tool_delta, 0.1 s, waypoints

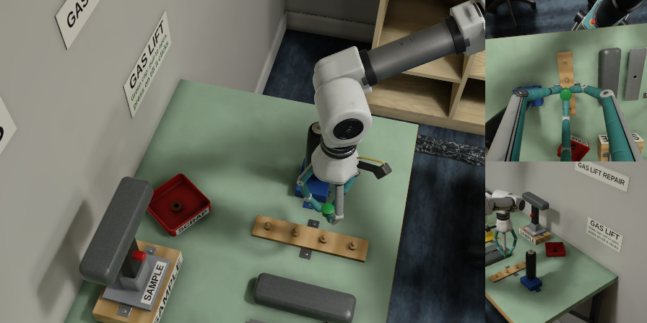R 130 1035 642, 0 100 0, -78 0 -62, 17, tips 0 -15 199, 11 7 199, -14 8 199. Camera 1160, -3 80 59, 100 3 0

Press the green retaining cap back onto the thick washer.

R475483416499499500485t500509498i488493496m511493496
